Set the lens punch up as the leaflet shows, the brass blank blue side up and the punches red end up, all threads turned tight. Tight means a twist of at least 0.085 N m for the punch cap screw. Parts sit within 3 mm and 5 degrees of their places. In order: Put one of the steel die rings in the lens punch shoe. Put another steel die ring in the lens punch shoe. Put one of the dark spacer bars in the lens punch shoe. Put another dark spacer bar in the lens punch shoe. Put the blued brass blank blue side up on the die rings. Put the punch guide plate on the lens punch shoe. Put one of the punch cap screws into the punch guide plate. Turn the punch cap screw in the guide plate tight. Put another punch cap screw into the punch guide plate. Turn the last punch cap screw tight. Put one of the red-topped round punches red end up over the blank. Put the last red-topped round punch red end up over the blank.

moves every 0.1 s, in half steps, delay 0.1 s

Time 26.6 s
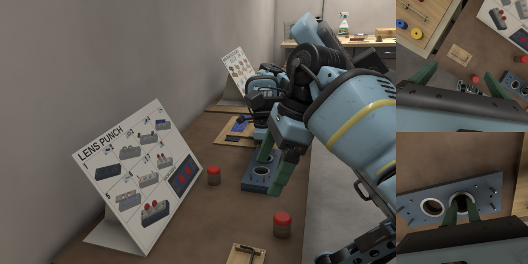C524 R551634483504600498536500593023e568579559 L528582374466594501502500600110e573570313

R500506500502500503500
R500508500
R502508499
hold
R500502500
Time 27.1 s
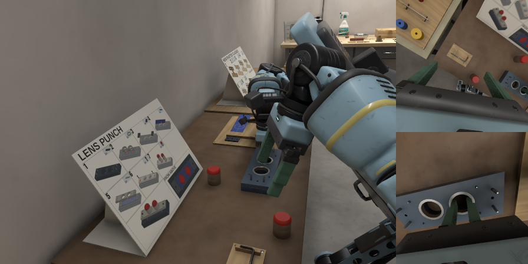C524 R551636483500600500536500593022e567579559 L528582374466594501502500600110e573570313

hold
hold
R500502500499500498490
hold
R500500500500500500500
hold
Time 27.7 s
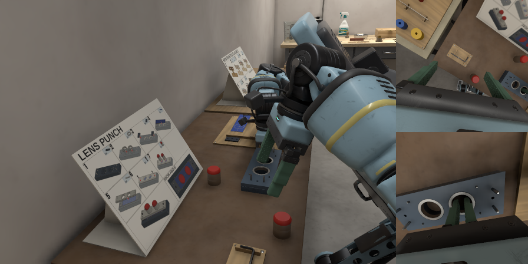C524 R551636483501600500536500593012e567580559 L528582374466594501502500600110e573570313

hold
hold
R500476500e506482499
R498452504500496500500e513474502
R490442522500482500500e522486513
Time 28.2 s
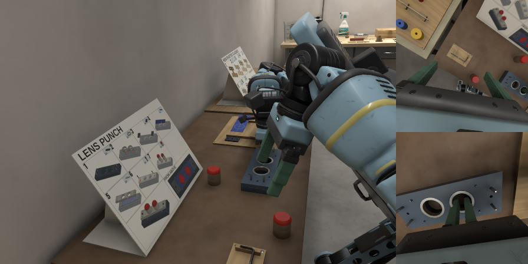C524 R551632483500600500536500593012e568578558 L528582374466594501502500600110e573570313

R481446546500464500500
R473466572500442500500
R466488588502428499540e539548546
R464500591502426499540e537558543
R462502593502426499540
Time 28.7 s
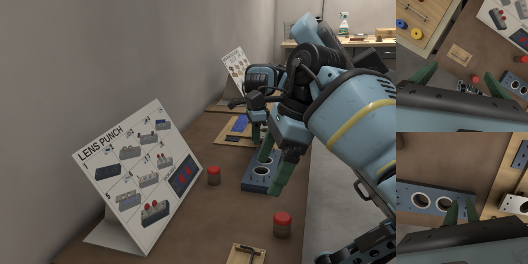C524 R544623500500600500489500599027e577582567 L528582374466594501502500600110e573570313

R464502591502426499540
R465502590501424502528
R464502589501426502500
R464502591502426499500
R466510583502430499500
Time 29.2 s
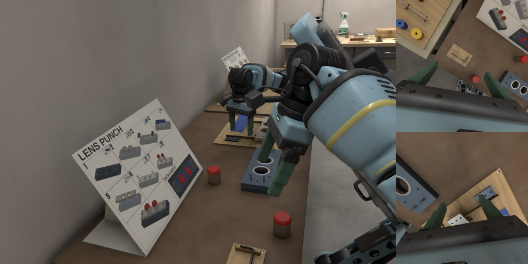C524 R534623525500600499427500568076e587591575 L528582374466594501502500600110e573570313

R472532570501442502500e522512510
R480550549501460502500e520512509
R491552524503480501500
R497542507
R499522498
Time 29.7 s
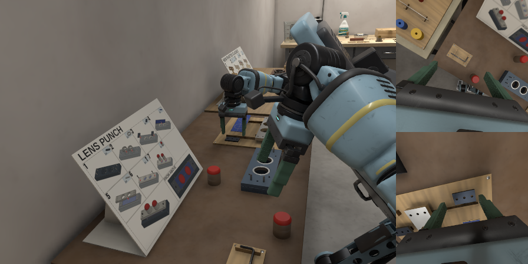C524 R529633539500600500406500535076e593595578 L528582374466594501502500600110e573570313

hold
hold
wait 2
R498502501
R497504502
R495508503500502500500
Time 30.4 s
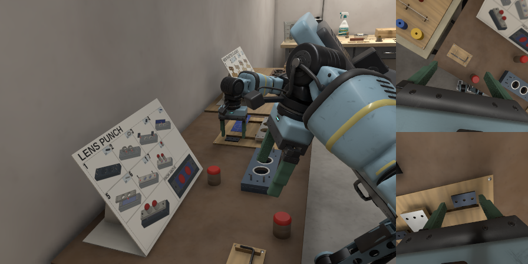C524 R528635538500600500407500536076e593596578 L528582374466594501502500600110e573570313

R494508501
R494508501500502500500
R497508502
R499510503
R500510500
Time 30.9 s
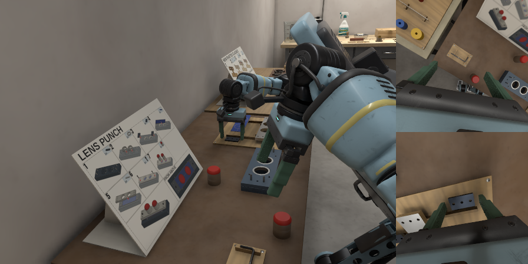C524 R527637539500600500407500537076e592597578 L528582374466594501502500600110e573570313

R502508499
hold
hold
R500500500498500501460
R500500500500500500460
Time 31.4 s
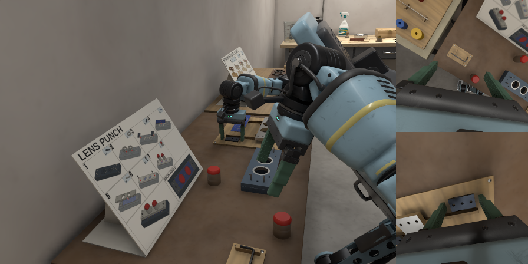C524 R527639539500600500407500537076e593597578 L528582374466594501502500600110e573570313

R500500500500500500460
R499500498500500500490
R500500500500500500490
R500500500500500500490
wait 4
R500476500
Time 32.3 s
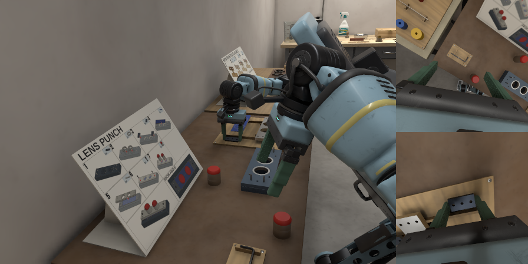C524 R527639539500600500407500537057e593597578 L528582374466594501502500600110e573570313

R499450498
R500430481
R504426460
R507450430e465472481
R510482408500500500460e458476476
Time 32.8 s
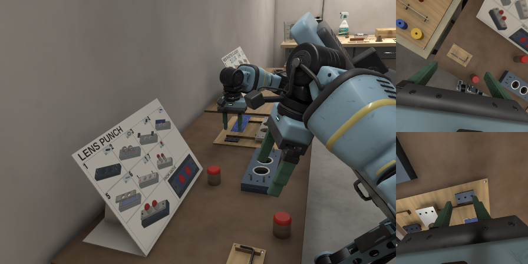C524 R528624533500600500407500537048e589594576 L528582374466594501502500600110e573570313

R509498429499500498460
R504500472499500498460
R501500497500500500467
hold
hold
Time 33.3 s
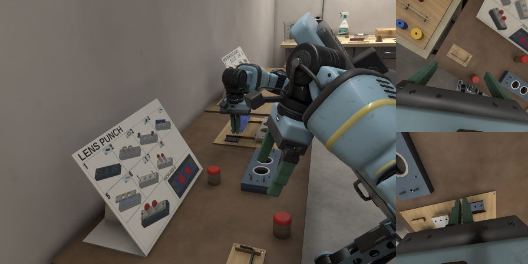C524 R529623521500600501407500537000e583590572 L528582374466594501502500600110e573570313

R500500500500500500540
R500500500500500500540
R500500500500500500540
R500500500500500500540
R500500500500500500540
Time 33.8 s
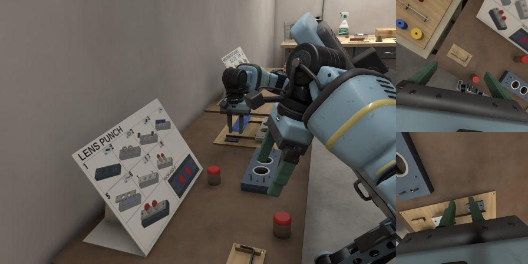C524 R529623521500600501407500537038e583590572 L528582374466594501502500600110e573570313

R500500500500500500531
hold
hold
hold
hold
R498512520
